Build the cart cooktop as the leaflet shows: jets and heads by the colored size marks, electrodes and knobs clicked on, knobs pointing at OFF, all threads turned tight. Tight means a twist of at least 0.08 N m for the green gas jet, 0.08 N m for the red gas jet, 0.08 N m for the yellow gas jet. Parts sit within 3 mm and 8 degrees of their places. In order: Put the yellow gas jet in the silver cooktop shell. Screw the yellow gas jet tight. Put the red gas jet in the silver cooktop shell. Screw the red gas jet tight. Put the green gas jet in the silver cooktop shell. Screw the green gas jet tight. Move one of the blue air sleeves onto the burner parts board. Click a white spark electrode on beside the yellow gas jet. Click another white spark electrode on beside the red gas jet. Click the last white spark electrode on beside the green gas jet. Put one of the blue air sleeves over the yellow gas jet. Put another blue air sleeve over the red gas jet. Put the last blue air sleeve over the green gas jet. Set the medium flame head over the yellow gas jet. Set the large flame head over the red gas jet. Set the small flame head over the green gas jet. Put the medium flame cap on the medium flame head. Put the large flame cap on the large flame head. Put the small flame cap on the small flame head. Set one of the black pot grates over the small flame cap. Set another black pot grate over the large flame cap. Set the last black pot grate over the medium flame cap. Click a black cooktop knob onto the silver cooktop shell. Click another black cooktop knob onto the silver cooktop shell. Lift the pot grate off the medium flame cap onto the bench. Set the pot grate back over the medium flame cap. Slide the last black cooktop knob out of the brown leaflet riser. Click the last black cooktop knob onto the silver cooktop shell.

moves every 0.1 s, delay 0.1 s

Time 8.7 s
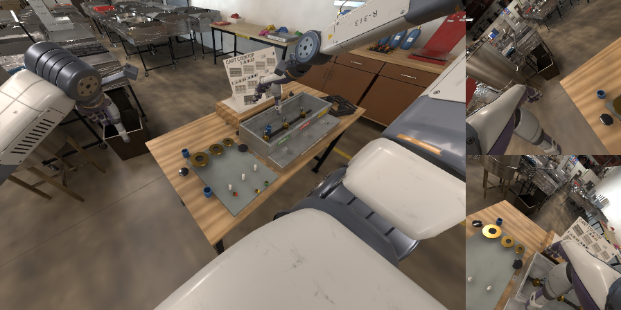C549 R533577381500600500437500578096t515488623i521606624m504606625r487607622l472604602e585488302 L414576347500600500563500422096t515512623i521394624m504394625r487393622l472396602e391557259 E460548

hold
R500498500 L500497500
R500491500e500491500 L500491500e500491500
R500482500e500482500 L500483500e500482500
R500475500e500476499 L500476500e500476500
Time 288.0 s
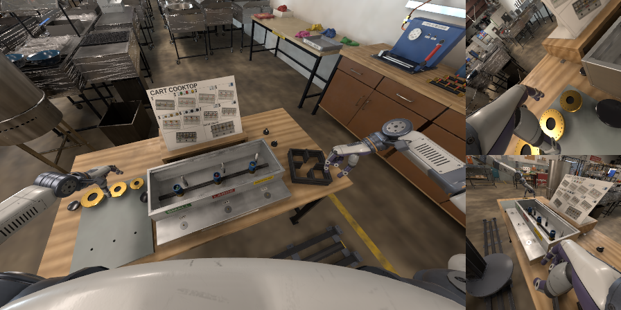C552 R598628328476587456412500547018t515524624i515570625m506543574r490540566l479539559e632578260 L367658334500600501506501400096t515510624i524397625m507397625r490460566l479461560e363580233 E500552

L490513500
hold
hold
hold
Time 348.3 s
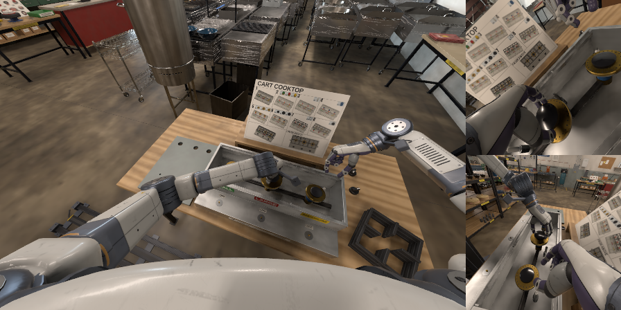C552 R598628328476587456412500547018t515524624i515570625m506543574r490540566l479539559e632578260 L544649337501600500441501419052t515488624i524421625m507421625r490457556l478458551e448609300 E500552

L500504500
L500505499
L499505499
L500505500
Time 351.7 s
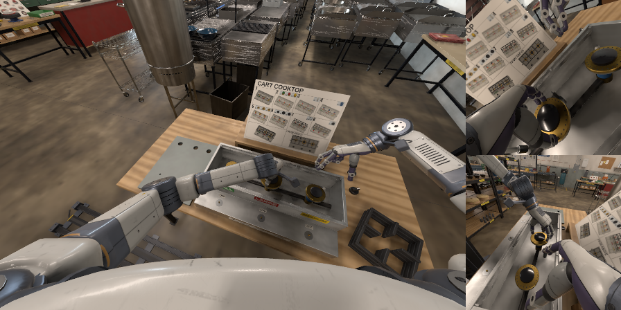C552 R598628328476587456412500547096t515488623i523602625m506606625r490540566l479539559e632578260 L544651337501600500441500419072t515497624i524410625m507410625r490460566l479461559e448610299 E500552

Rt500516501i500489500m500488500 L498490499500501499500
Rt500515501 L493483499499502499500
Rt500512500m500489500 L476484499498503498500
Rt500506500i500492499m500488500 L460489499497504497500
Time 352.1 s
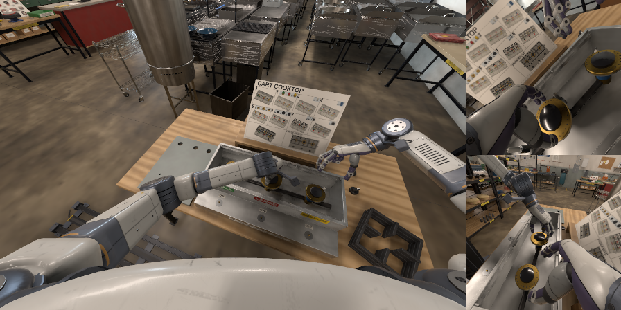C552 R598628328476587456412500547077t515502624i523592626m506596625r490540566l479539559e632578260 L543648337501600499440500420072t515497624i524410625m507410625r490460566l479461559e446609300 E500552

Rt500507500i500489500m500488500 L448492498496505496500
Rt500503500i500499500m500500499 L445493498496505496500e441495493
Rt501513499i500497500m500498499r500500499l500500499 L443494497496505496500e440491490
Rt500503500i500497500m500496500r500500501l500500501 L444493497495505496500
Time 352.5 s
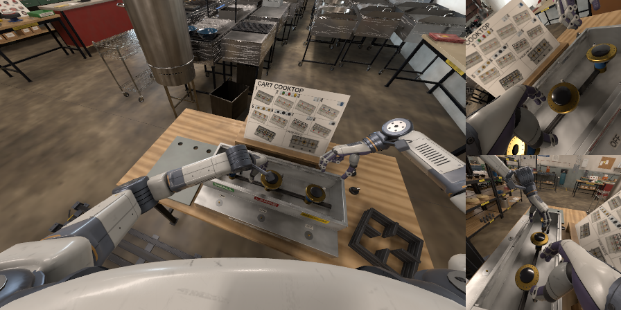C552 R598628328476587456412500548060t515510624i523584625m506584625r490540566l479539559e632578260 L524643336506600495435500424072t515497624i524410625m507410625r490460566l479461559e426609298 E500552

Rt501510500i500492500m500492500r500500499l500500499 L444493497495505496500
Rt500496500i500497500m500497500r500500501l500500501 L445493497495505496500
Rm500499500 L444493498496505496500
L444493498496505495500
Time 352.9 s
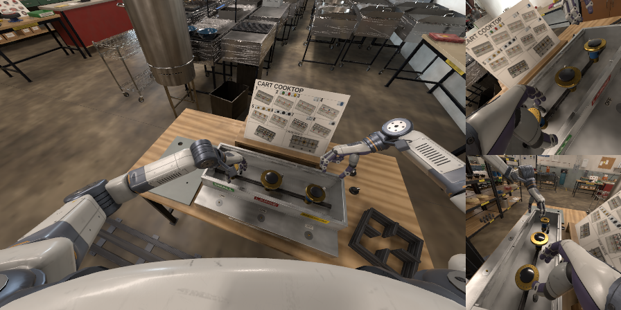C552 R598628328476587456412500548047t516518624i523580625m506580625r490540565l479539559e632578260 L501641335511599488430499429072t515497624i524410625m507410625r490460566l479461559e403603292 E500552

L444494497496505495500
L444494497495506496500
L445493498495506497500
L445493498495505497500
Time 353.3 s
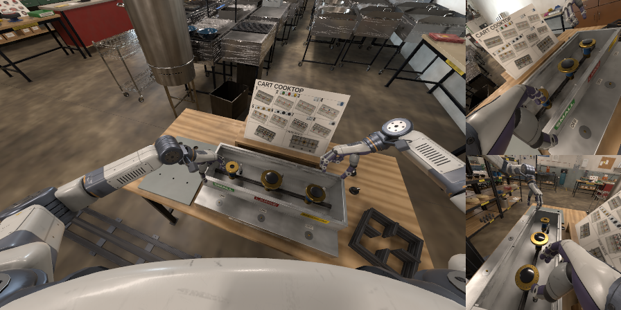C552 R598628328476587456412500548053t515513624i523581625m506581625r490540566l479539560e632578260 L481638334516597483425501433072t515497624i524410625m507410625r490460566l479461559e384594281 E500552

L445494497495505497500
L444494497495505497500
L445493497495505496500
L445493498494505496500
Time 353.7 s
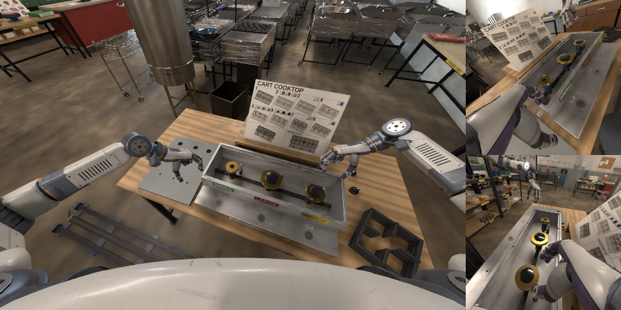C552 R598628328476587456412500548053t515513624i523581625m506581625r490540566l479539560e632578260 L458635333519595475421500439072t515497624i524410625m507410625r490460566l479461559e372585271 E500552

L444494498494506497500
L445494498495506497500e491485489
L445493497495505497500e492485492
L445493497495505497500
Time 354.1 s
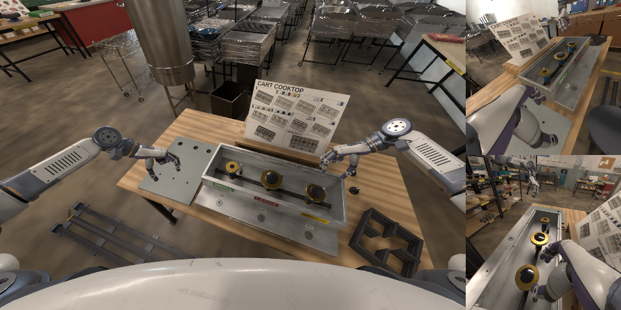C552 R598628328476587456412500548053t515513624i523581625m506581625r490540566l479539560e632578260 L435632332521592467416500445072t515497624i524410625m507410625r490460566l479461559e367578265 E500552

L448494497495505497500
L451495498495505498500
L461496498496504498500
L472497499497503499500
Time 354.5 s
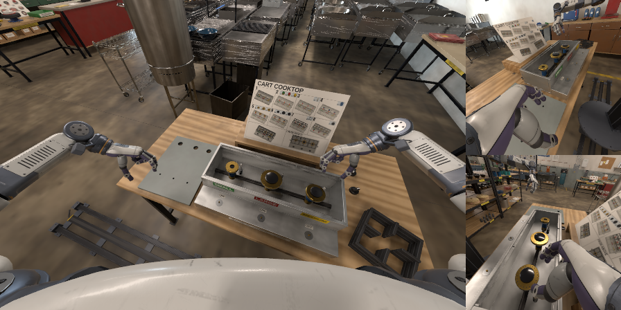C552 R598628328476587456412500547053t515513624i523581625m506581625r490540566l479539560e632578260 L411629331523588459412500452072t515497624i524410625m507410625r490460566l479461559e365575263 E500552

L485498499
hold
L500500500
hold
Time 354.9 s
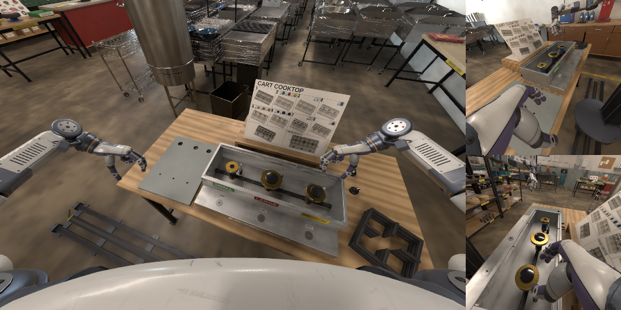C552 R598628328476587456412500547053t515513624i523581625m506581625r490540566l479539560e632578260 L403628331523587456411500454072t515497624i524410625m507410625r490460566l479461559e366575264 E500552

B500501501
B503509509
B509523524
B514538539
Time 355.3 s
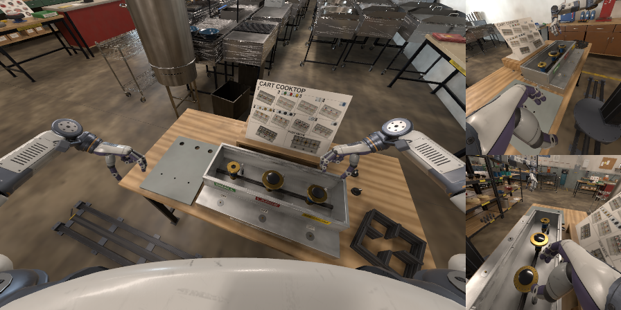C552 R597628328476587456412499547053t515512624i523581625m506581625r490540566l479539560e632578259 L402627331522587456411499454072t515497624i524410625m507410625r490460566l479461559e365575266 E500552

B518545547
B519543546
B516534537
B510519521
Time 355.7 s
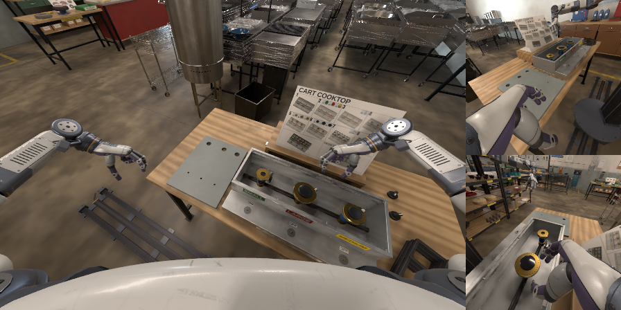C552 R599628328477587456412501547053t515512624i523581625m506581625r490540566l479539560e637578256 L404629330523586455411500454072t515497624i524410625m507410625r490460566l479461559e371575264 E500552

hold
hold
hold
hold
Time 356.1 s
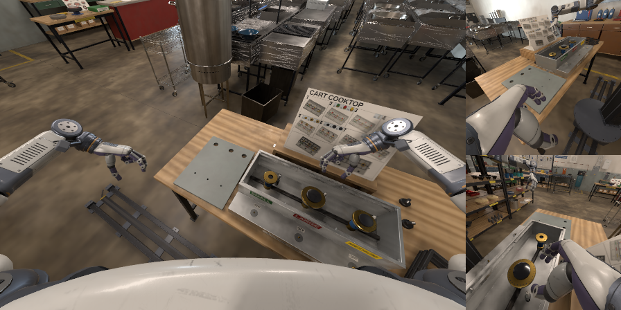C552 R598628328476587456412500547053t515512624i523581625m506581625r490540566l479539560e631578261 L403627331522587456411500454072t515497624i524410625m507410625r490460566l479461559e364575265 E500552

hold
hold
hold
hold
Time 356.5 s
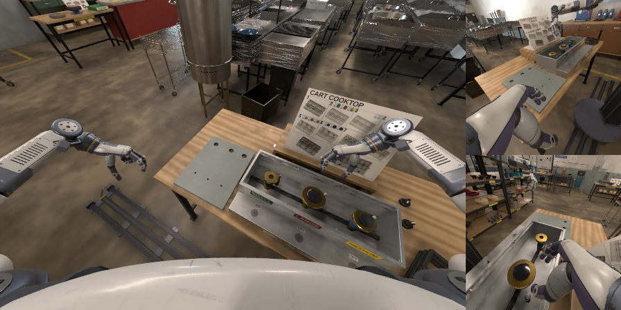C552 R598628328477587456412500547053t515512624i523581625m506581625r490540566l479539560e633578260 L403628331523587456411500454072t515497624i524410625m507410625r490460566l479461559e366575264 E500552

hold
hold
R497500502
R495500505501500499500
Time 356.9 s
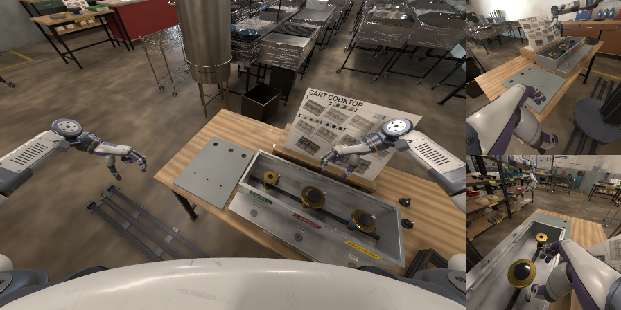C552 R598628328476587456412500547053t515512624i523581625m506581625r490540566l479539560e632578260 L403628331523587456411500454072t515497624i524410625m507410625r490460566l479461559e365575264 E500552

R490500511503500498500
R484500518504501498500
R475501527506501497500
R468501535507501495500
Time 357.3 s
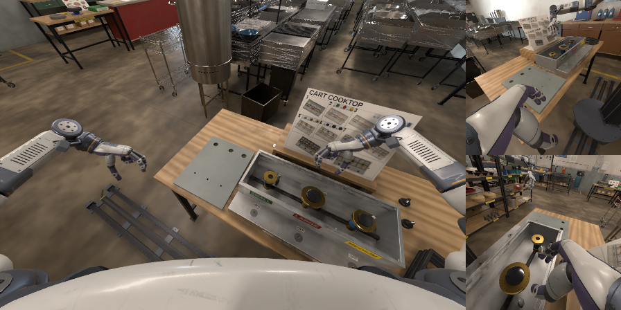C552 R593628334478589460412500548053t515512624i523581625m506581625r490540566l479539560e631580263 L403628331522587456411500454072t515497624i524410625m507410625r490460566l479461559e365575264 E500552

R464501539508501494500
R463500541509502495500
R462501541510502495500
R462501540510502494500
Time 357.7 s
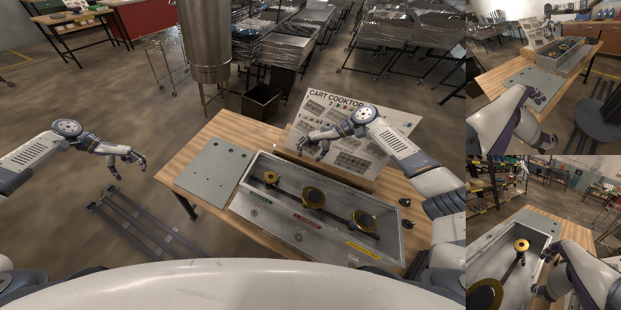C552 R579629351485594471413501550053t515512624i523581625m506581625r490540566l479539560e624584274 L403628331523587456411500454072t515497624i524410625m507410625r490460566l479461559e366575264 E500552

R462501541509502494500
R463501541509502494500e474501531
R462501541510502494500e473499530
R462501541510502494500
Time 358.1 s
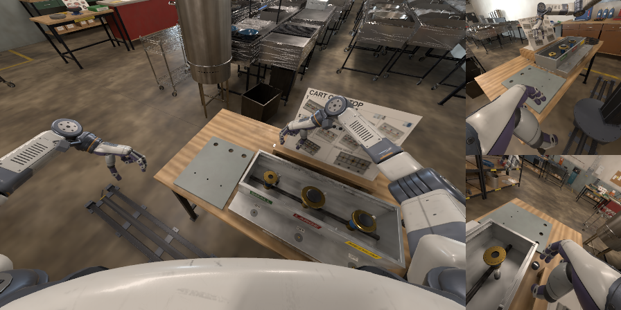C552 R564629368493598483415503552053t515512624i523581625m506581625r490540566l479539560e613586287 L403628331522587456411500454072t515497624i524410625m507410625r490460566l479461559e366575264 E500552

R462501540509501494500
R463502540509502494500
R463506541510502494500
R464512540510502494500
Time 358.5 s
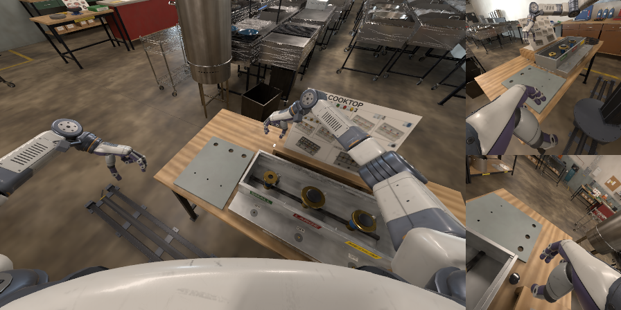C552 R549630386501600495416503555053t515512624i523581625m506581625r490540566l479539560e600586300 L403628331522587456411500454072t515497624i524410625m507410625r490460566l479461559e366575264 E500552

R466522537508501495500
R470530533506501496500
R474536529505501497500
R479537524504501497500
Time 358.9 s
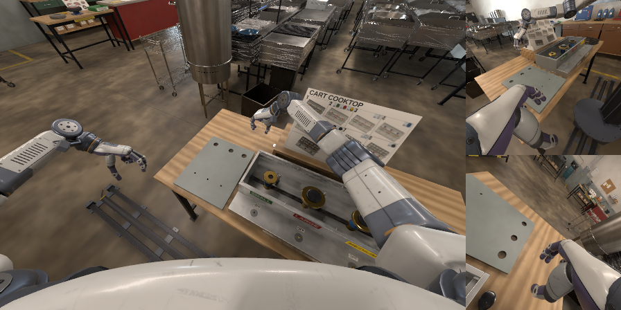C552 R536639401507600505417503556053t515512624i523581625m506581625r490540566l479539560e581585310 L403628331522587456411500454072t515497624i524410625m507410625r490460566l479461559e366575264 E500552

R484532519503501498500
R489523513503501498500
R494513506
R499506502
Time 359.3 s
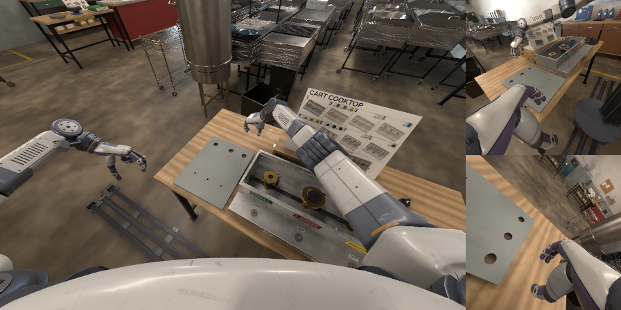C552 R530651408510599508418504557053t515512624i523581625m506581625r490540566l479539560e560582315 L403628331523587456411500454072t515497624i524410625m507410625r490460566l479461559e366575264 E500552

hold
hold
R503500497
R506501492
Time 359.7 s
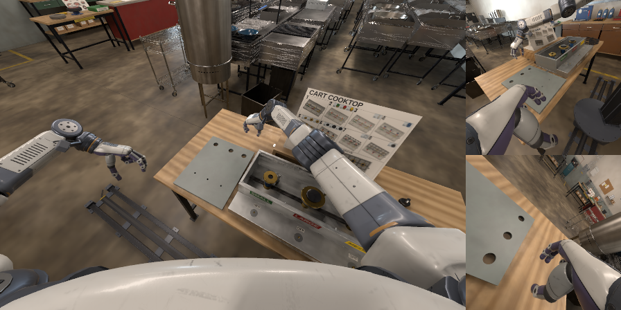C552 R529651409511599509418504557053t515512624i523581625m506581625r490540566l479539560e556581316 L403628331523587456411500454072t515497624i524410625m507410625r490460566l479461559e365575264 E500552

R512503483
R518504475e553523481
R524506466e559521475
R527507460e558518471
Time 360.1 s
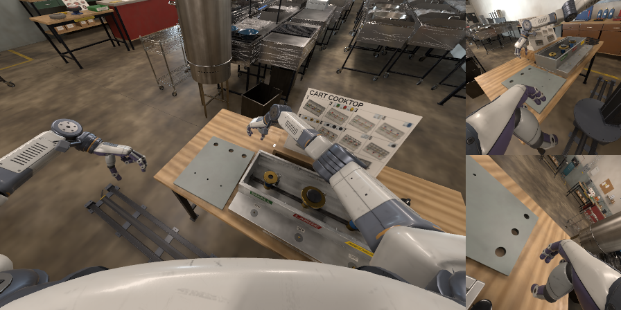C552 R534652403511599509418504557053t515512624i523581625m506581625r490540566l479539560e573589310 L403628331523587456411500454072t515497624i524410625m507410625r490460566l479461559e366575264 E500552

R528509458499500501500e553515468
R527512460
R521523469
R513532481
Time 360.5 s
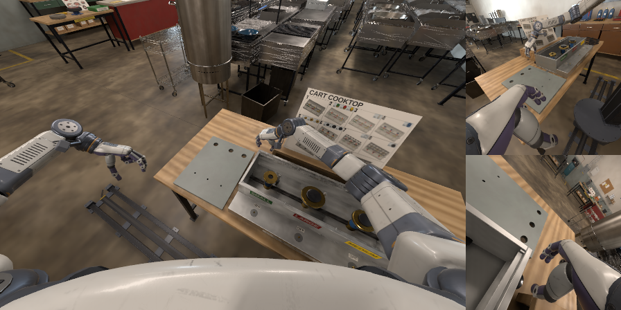C552 R546657384511599509418504558053t515512624i523581625m506580625r490540566l479539560e595596297 L403628331523587456411500454072t515497624i524410625m507410625r490460566l479461559e366575264 E500552

R506532491
R502524497
R500513500
hold
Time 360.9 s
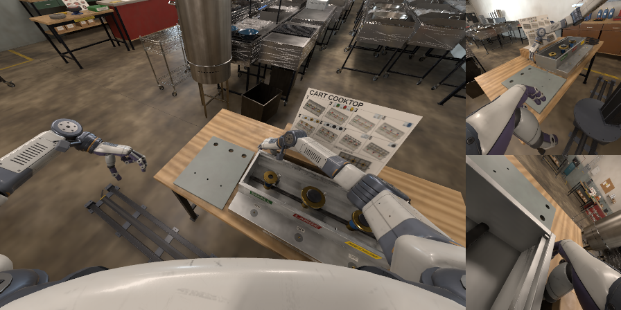C552 R549668380510599508418504557053t515512624i523581625m506581625r490540566l479539560e596600292 L403628331523587456411500454072t515497624i524410625m507410625r490460566l479461559e366575264 E500552

hold
hold
R499507500
R499515500t500505500i500495500m500495500
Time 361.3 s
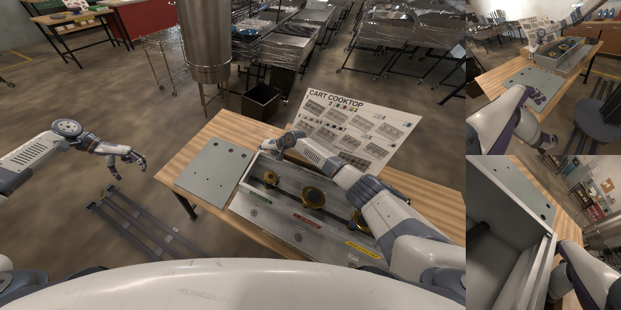C552 R548669380510599509418504557053t515512624i523581625m506581625r490540566l479539560e596601292 L403628331523587456411500454072t515497624i524410625m507410625r490460566l479461559e366575264 E500552

R499519500
R500516501t500505500i500495500m500495500
R500510500t500504500i500495500m500495500
Rt500504500i500495500m500495500
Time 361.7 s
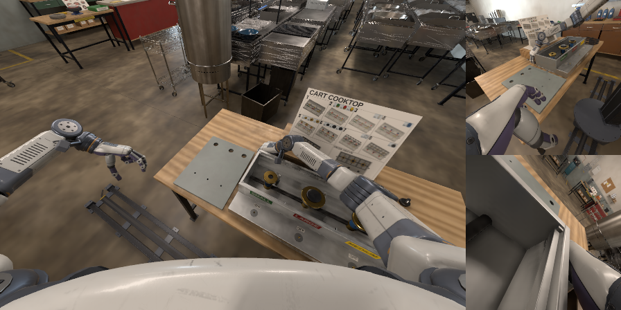C552 R548676380510599508418504557044t515517624i523576625m506575625r490540566l479539560e593603292 L403628331523587456411500454072t515497624i524410625m507410625r490460566l479461559e366575264 E500552

Ri500495500m500495500
Rt500503500i500495500m500495500
Rt500499500i500495500m501500500
Rt500502500i500499500m500499500
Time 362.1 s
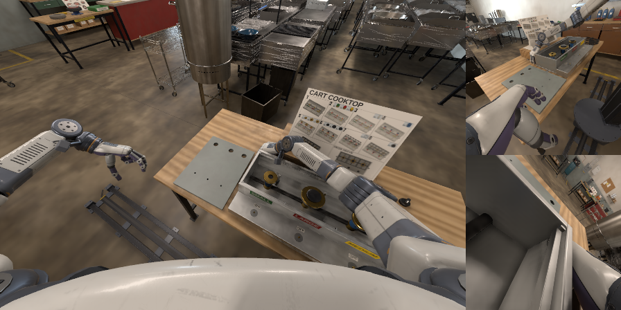C552 R548676380510599508418504557036t515519624i524570626m506570625r490540566l479539560e592603292 L403628331523587456411500454072t515497624i524410625m507410625r490460566l479461559e366575264 E500552

Rt500507499i500498499m500498499r500500498l500500499
Rt500512499i500497499m500496499r500500497l501500497
R500499500t500508499i500497499m500497499
R500491500t501508499i499495499m500495499r500500497
